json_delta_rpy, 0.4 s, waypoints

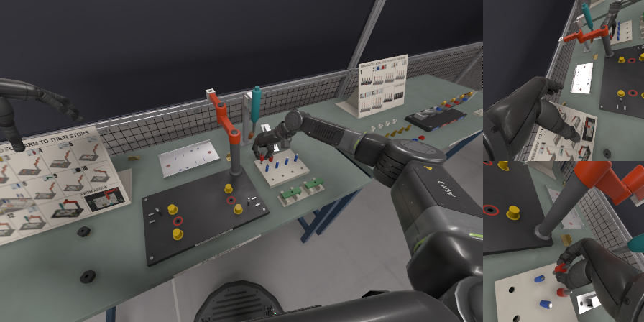R 579 -181 73, 0 0 -100, 49 87 0, 12, tips 15 32 124, 24 59 126, 6 59 125, -10 41 57, -22 41 52. L 452 362 371, 0 0 -100, -82 57 0, 96, tips 15 12 123, 21 -106 124, 4 -106 125, -13 -107 122, -28 -104 102. Base. Head -9 47. Camera 73 -11 613, 67 -11 -73, -15 -99 0

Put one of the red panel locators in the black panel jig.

{"right": {"position": {"x": -76.5, "y": 36.5, "z": 37.6}, "rotation": {"roll": 0.0, "pitch": 0.1, "yaw": 0.1}, "grip": 0.00, "thumb": {"thumb_x": 2.0, "thumb_y": 16.6, "thumb_z": -5.0}, "index": {"index_x": -1.0, "index_y": -9.5, "index_z": -2.5}, "middle": {"middle_x": 0.0, "middle_y": -6.5, "middle_z": -2.5}, "ring": {"ring_x": 0.1, "ring_y": 1.5, "ring_z": -1.0}, "little": {"little_x": 0.2, "little_y": 0.4, "little_z": -0.5}}, "left": {"position": {"x": -0.7, "y": -0.2, "z": 0.3}, "rotation": {"roll": 0.1, "pitch": 0.0, "yaw": 0.0}}}
